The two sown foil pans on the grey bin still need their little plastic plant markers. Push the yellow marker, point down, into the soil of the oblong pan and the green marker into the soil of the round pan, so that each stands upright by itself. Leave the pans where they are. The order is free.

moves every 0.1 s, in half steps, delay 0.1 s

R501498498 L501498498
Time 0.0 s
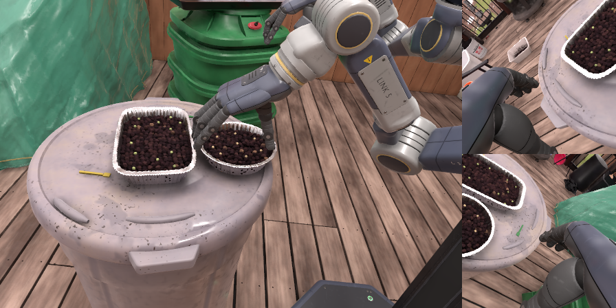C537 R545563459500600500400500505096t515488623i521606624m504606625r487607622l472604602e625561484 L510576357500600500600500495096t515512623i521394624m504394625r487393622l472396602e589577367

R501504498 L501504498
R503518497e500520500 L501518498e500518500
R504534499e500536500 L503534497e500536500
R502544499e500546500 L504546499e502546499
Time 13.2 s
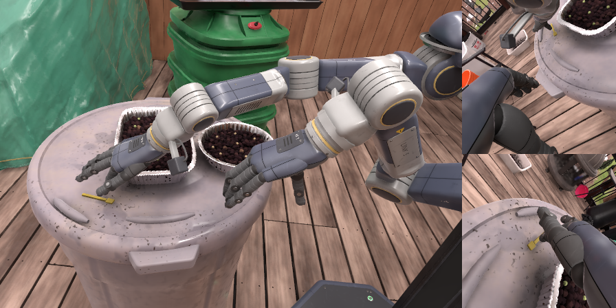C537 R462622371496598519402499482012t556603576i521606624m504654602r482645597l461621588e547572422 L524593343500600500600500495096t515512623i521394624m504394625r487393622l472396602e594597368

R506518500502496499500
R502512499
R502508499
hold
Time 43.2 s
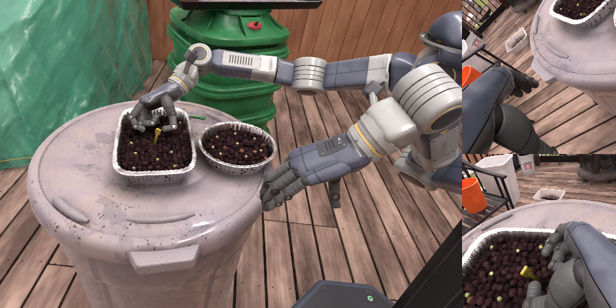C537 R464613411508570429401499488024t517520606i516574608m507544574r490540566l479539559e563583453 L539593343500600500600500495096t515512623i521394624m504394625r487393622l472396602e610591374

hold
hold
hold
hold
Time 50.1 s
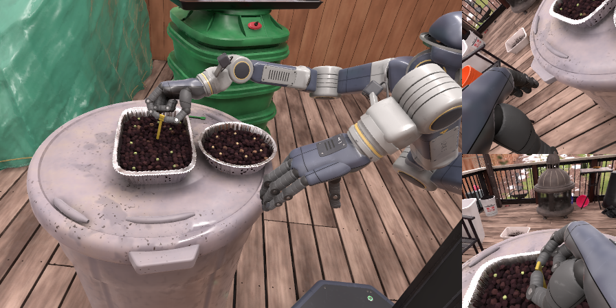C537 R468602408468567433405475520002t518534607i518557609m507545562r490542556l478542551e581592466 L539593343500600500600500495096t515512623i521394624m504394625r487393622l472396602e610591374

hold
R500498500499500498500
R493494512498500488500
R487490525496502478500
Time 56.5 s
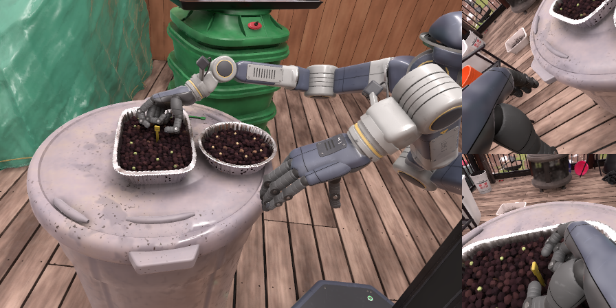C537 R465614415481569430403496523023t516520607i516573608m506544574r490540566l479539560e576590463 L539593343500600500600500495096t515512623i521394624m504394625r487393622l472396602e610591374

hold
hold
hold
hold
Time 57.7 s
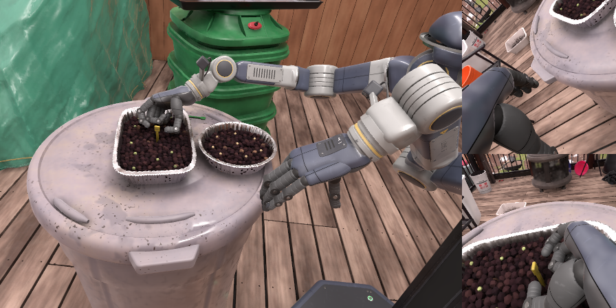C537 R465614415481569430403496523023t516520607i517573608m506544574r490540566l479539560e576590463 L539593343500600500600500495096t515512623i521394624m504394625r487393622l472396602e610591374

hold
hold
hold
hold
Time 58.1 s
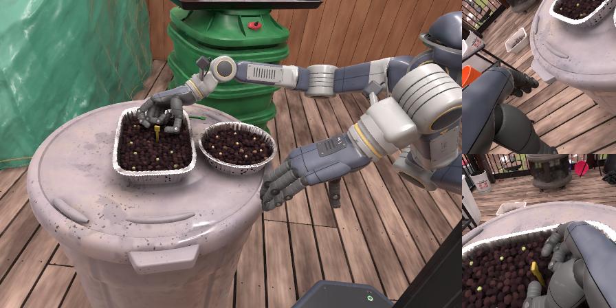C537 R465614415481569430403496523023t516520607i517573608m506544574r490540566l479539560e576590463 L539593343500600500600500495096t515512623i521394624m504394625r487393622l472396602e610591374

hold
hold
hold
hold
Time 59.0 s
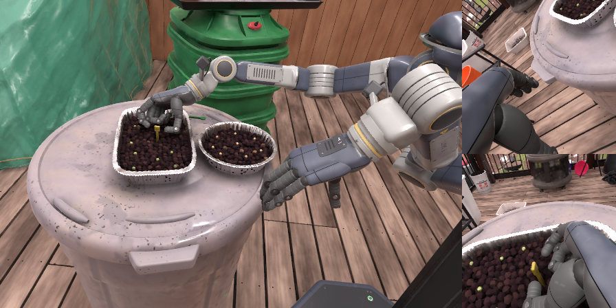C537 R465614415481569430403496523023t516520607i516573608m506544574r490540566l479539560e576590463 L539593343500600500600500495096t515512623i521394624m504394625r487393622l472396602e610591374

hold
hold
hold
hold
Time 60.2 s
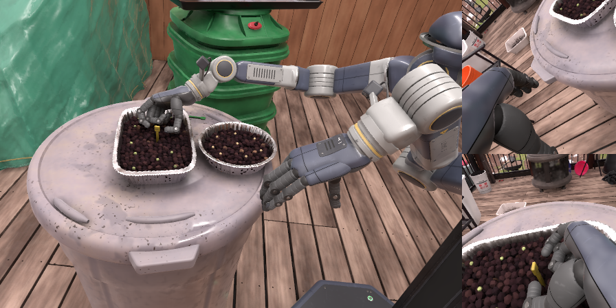C537 R465614415481569430403496523023t516520607i517573608m506544574r490540566l479539560e576590463 L539593343500600500600500495096t515512623i521394624m504394625r487393622l472396602e610591374

hold
hold
hold
hold
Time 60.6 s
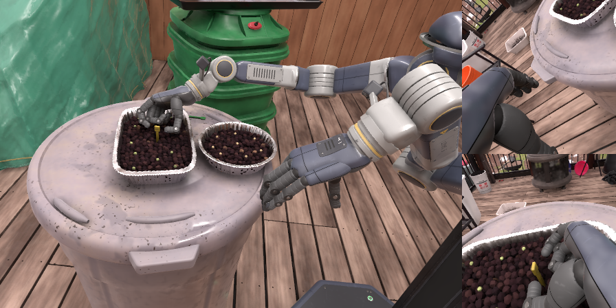C537 R465614415481569430403496523023t516520607i516573608m506544574r490540566l479539560e576590463 L539593343500600500600500495096t515512623i521394624m504394625r487393622l472396602e610591374

hold
hold
hold
hold
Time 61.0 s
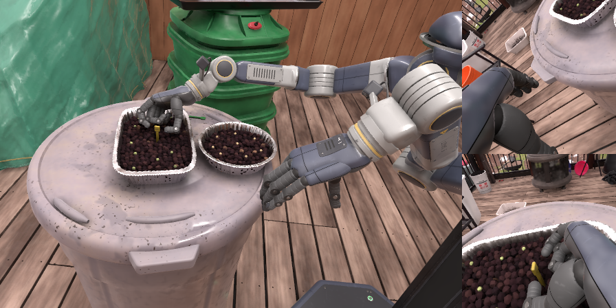C537 R465614415481569430403496523023t516520607i516573608m506544574r490540566l479539560e576590463 L539593343500600500600500495096t515512623i521394624m504394625r487393622l472396602e610591374

hold
hold
hold
hold
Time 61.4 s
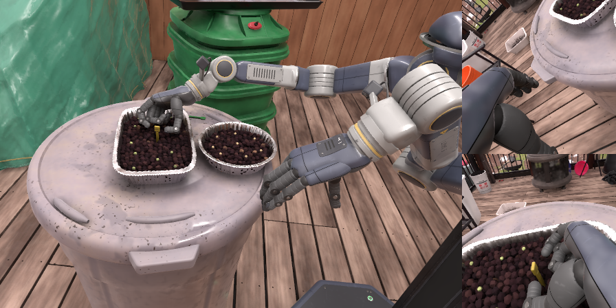C537 R465614415481569430403496523023t516520607i516573608m506544574r490540566l479539560e576590463 L539593343500600500600500495096t515512623i521394624m504394625r487393622l472396602e610591374

hold
hold
hold
hold
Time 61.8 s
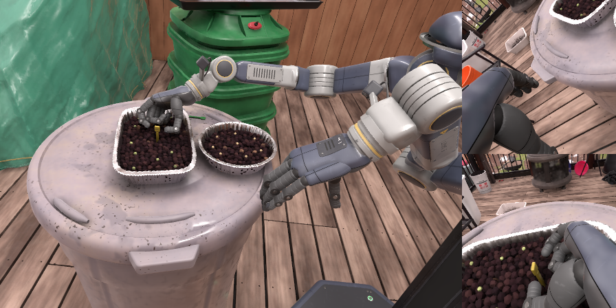C537 R465614415481569430403496523023t516520607i516573608m506544574r490540566l479539560e576590463 L539593343500600500600500495096t515512623i521394624m504394625r487393622l472396602e610591374

hold
hold
hold
hold
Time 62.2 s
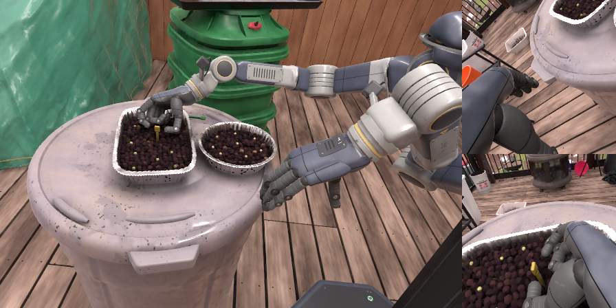C537 R465614415481569430403496523023t516520607i517573608m506544574r490540566l479539560e576590463 L539593343500600500600500495096t515512623i521394624m504394625r487393622l472396602e610591374

hold
hold
hold
hold
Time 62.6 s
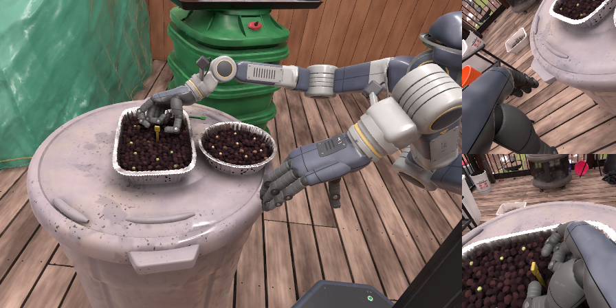C537 R465614415481569430403496523023t516520607i516573608m506544574r490540566l479539560e576590463 L539593343500600500600500495096t515512623i521394624m504394625r487393622l472396602e610591374

hold
hold
hold
hold
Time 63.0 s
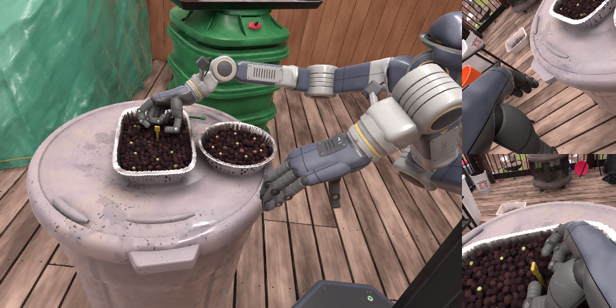C537 R465614415481569430403496523023t516520607i516573608m506544574r490540566l479539560e576590463 L539593343500600500600500495096t515512623i521394624m504394625r487393622l472396602e610591374

hold
hold
hold
hold
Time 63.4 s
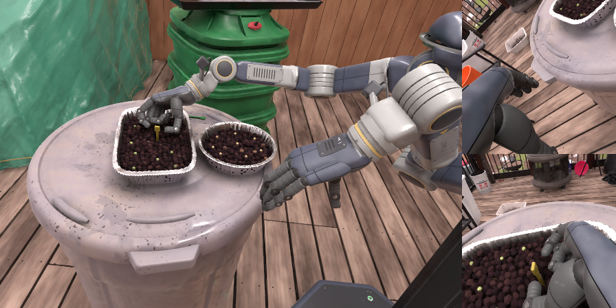C537 R465614415481569430403496523023t516520607i516573608m506544574r490540566l479539560e576590463 L539593343500600500600500495096t515512623i521394624m504394625r487393622l472396602e610591374

hold
hold
hold
hold
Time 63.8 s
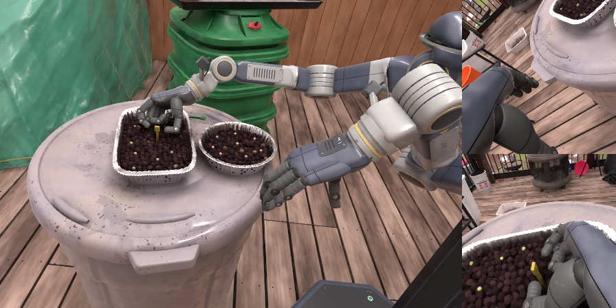C537 R465614415481569430403496523023t516520607i516573608m506544574r490540566l479539560e576590463 L539593343500600500600500495096t515512623i521394624m504394625r487393622l472396602e610591374

hold
hold
hold
hold
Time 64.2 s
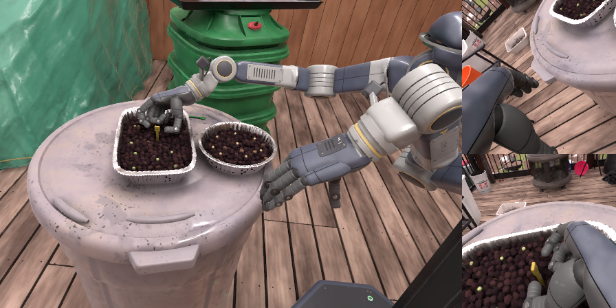C537 R465614415481569430403496523023t516520607i516573608m506544574r490540566l479539560e576590463 L539593343500600500600500495096t515512623i521394624m504394625r487393622l472396602e610591374

hold
hold
R508482514506494507500t501505500i501496500
R514468531512486513500i501495500
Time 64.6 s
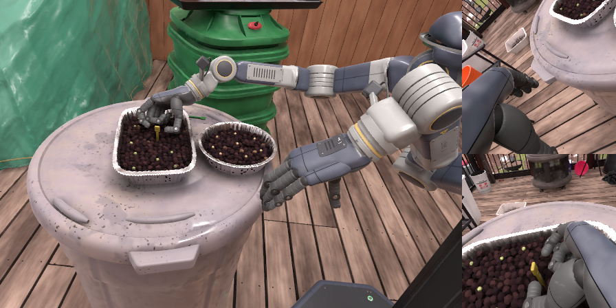C537 R465613416481570431402494521022t516521607i517573608m506544574r490540566l479539560e577590464 L539593343500600500600500495096t515512623i521394624m504394625r487393622l472396602e610591374

R517470537518480518500i501495500
R517480530520478519500t500502500i500496500
R517486528521478521500t500502500i500497500
R516490526523478520500
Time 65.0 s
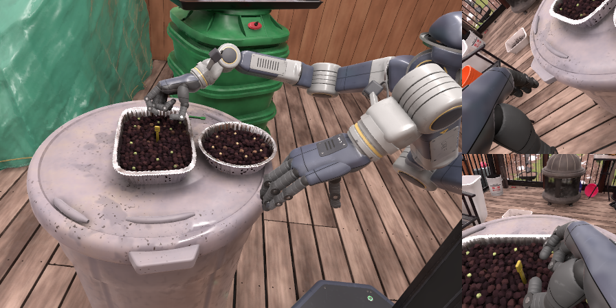C537 R469608424481577439403478503014t517526607i517567608m506544574r490540566l479539560e580590466 L539593343500600500600500495096t515512623i521394624m504394625r487393622l472396602e610591374

R516492525523476520500t500499499e508498506
R515494523521476521500t500503498i501495498m500500498r500500499l500500499e506498505
R515494523521478521500t500500499i500499499m499500500r500501500l500499500
R515496521521478521500t500503499i500497499m500500499r500500499l500500499
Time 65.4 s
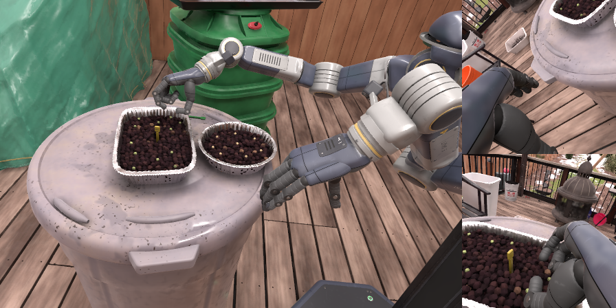C537 R472607430478583449408464482011t517528605i518563607m506544573r490540565l479539559e582591467 L539593343500600500600500495096t515512623i521394624m504394625r487393622l472396602e610591374

R515498521521476521500t500500501i499503501m500500501r500500501l500500501
R514498519521476521500
R514498519523478520500
R514498519523478520500
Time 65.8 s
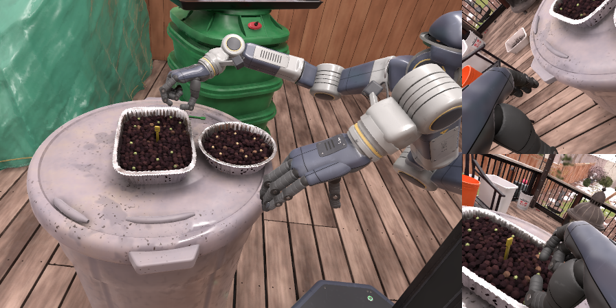C537 R474607435473587459420456460012t517528606i517566608m506544574r490540566l478539560e583592467 L539593343500600500600500495096t515512623i521394624m504394625r487393622l472396602e610591374

R514498519521476521500
R513498517521476521500
R513500517523478520500
R514500519523478520500
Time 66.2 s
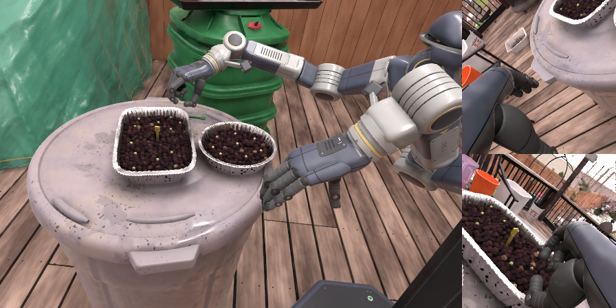C537 R476608440465588468436453439012t517528606i517566608m506544574r490540566l478539560e583592467 L539593343500600500600500495096t515512623i521394624m504394625r487393622l472396602e610591374

R514502519521476521500
R514502519521476521500
R513500517523478520500e502490508
R516502518523478520500
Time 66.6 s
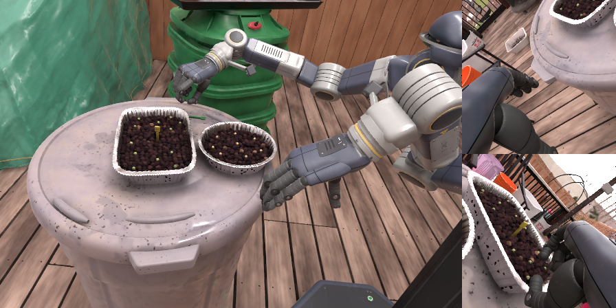C537 R479608445456587476455456422012t517528606i517566608m506544574r490540566l478539560e584591468 L539593343500600500600500495096t515512623i521394624m504394625r487393622l472396602e610591374

R516504518520476519500
R515504516520478519500
R513504517521478521500
R516504518523476520500
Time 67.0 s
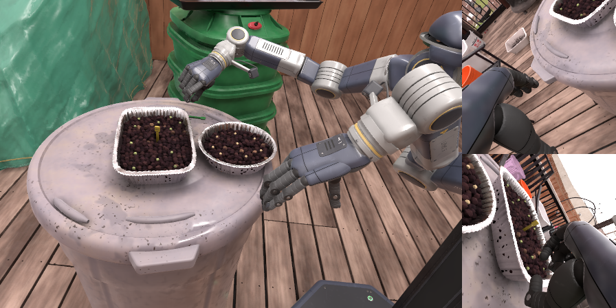C537 R481609449447583481476465410012t517528606i517566608m506544574r490540566l478539560e585591469 L539593343500600500600500495096t515512623i521394624m504394625r487393622l472396602e610591374

R516504520523476520500
R516506520521478521500
R517508522521478521500
R517510522521478521500
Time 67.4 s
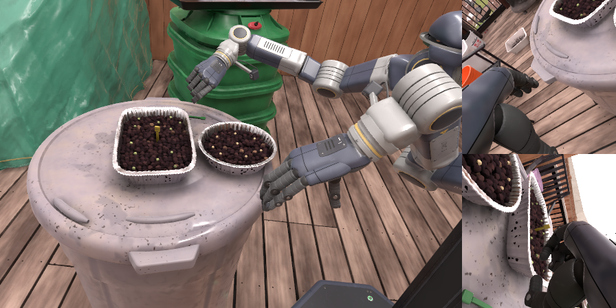C537 R485611454437576485498479402012t517528606i517566608m506544574r490540566l478539560e586590470 L539593343500600500600500495096t515512623i521394624m504394625r487393622l472396602e610591374

R520512523523478520500
R520516525522478518500
R520526525520478517500e508498506
R519532521515482514500e510500505
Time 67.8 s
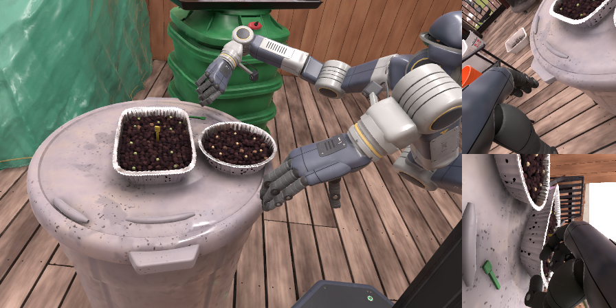C537 R488615460429569485516496401012t517528606i517566608m506544574r490540566l478539560e588591471 L539593343500600500600500495096t515512623i521394624m504394625r487393622l472396602e610591374

R512520513509490510500
R505506503
hold
hold
